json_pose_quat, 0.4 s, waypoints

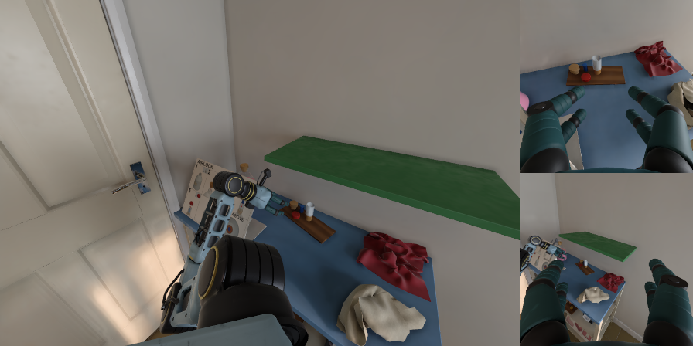R 373 -102 525, 30 95 -11, 95 -28 15, 112, tips 19 -66 131, 19 66 131, -19 66 131, -19 -66 131. L 222 570 231, 74 27 -62, 38 -93 5, 57, tips 19 37 131, 19 -37 131, -19 -37 131, -19 37 131. Base. Head 79 28. Camera 68 90 623, 17 87 -47, 98 -19 0
{"right": {"position": [0.373, -0.102, 0.525], "rotation": [0.352, -0.564, -0.485, -0.569], "gripper": 0.112, "thumb": [0.019, -0.066, 0.131], "index": [0.019, 0.066, 0.131], "middle": [-0.019, 0.066, 0.131], "ring": [-0.019, -0.066, 0.131]}, "left": {"position": [0.222, 0.570, 0.231], "rotation": [0.063, -0.882, -0.182, -0.431], "gripper": 0.057, "thumb": [0.019, 0.037, 0.131], "index": [0.019, -0.037, 0.131], "middle": [-0.019, -0.037, 0.131], "ring": [-0.019, 0.037, 0.131]}, "base": [0.000, 0.000, 0.000], "head": [1.382, 0.492]}

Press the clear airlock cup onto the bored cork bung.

{"left": {"position": [0.359, 0.630, 0.164], "rotation": [0.137, -0.847, -0.294, -0.421], "gripper": 0.058, "middle": [-0.019, -0.038, 0.131], "ring": [-0.019, 0.038, 0.131]}}
